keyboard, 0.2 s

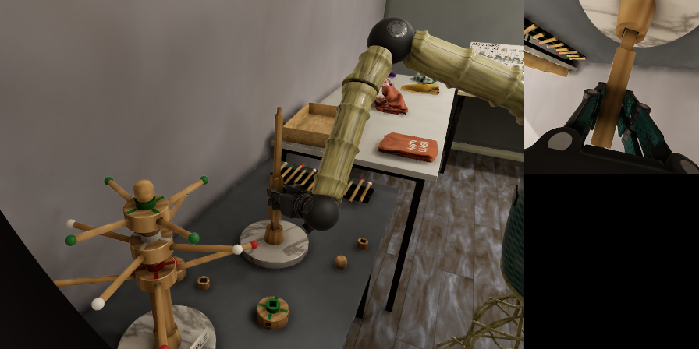R 56 565 924, -39 34 85, -91 0 -42, 29. Camera 756, 1 47 88, 100 -2 0

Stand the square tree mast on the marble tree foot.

> f14 x29
